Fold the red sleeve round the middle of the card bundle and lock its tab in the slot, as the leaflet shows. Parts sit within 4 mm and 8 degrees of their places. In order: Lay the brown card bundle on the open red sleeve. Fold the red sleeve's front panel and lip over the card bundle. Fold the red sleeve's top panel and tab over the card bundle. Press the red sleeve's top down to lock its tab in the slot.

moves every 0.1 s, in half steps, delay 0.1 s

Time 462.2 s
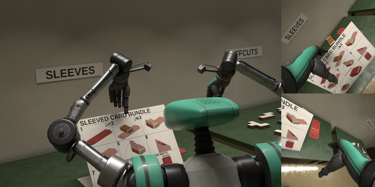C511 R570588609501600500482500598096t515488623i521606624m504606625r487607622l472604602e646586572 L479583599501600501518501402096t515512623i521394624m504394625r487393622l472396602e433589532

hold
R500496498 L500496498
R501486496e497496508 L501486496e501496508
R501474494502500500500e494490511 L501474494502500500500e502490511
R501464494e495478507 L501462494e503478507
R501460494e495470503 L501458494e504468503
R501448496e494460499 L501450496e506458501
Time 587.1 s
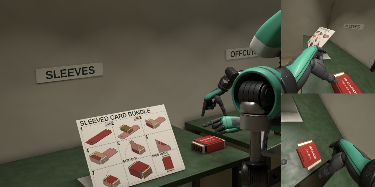C511 R584618688507600498409508540070t515488623i515601625m506544574r490540566l478539559e684583703 L578622648443550565582532548072t515513623i515394624m506456574r490460566l479461559e597640557

L500500500
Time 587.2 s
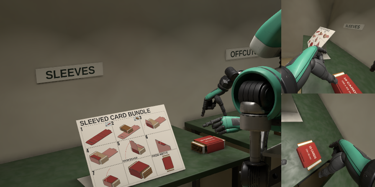C511 R584618688507600498409508540070t515488623i515601625m506544574r490540566l478539559e684583703 L578622648443550565582532548072t515513623i515394624m506456574r490460566l479461559e597640557

hold
hold
hold
hold
hold
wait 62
done
